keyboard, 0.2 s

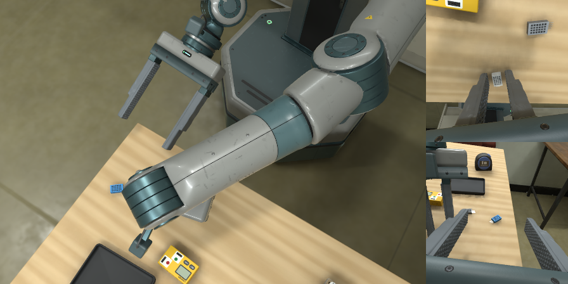R -125 738 373, -54 44 -72, -80 0 60, 95. L -53 829 276, 12 94 33, -94 0 33, 28. Camera 846, 0 91 42, 100 0 0

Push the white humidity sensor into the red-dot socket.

L> x28
